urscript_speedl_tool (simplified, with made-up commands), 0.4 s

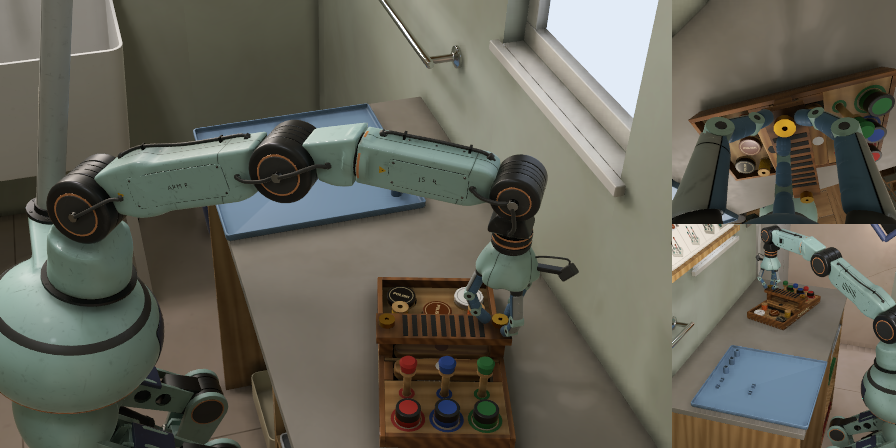R 259 1083 1153, 0 100 -1, -71 -1 -70, 29, tips 0 -23 146, 20 11 146, -20 11 146. Base. Camera 1189, 0 61 79, 100 0 0

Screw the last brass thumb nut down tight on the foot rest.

speedl(in_tool([0.000, 0.002, 0.001, 0.00, -0.01, -2.01]), a=5)
rq_move(197)
set_thumb([0.000, -0.002, 0.002])
set_index([0.000, 0.000, 0.000])
set_middle([0.000, 0.000, 0.000])
set_base([0.000, 0.000, 0.000])
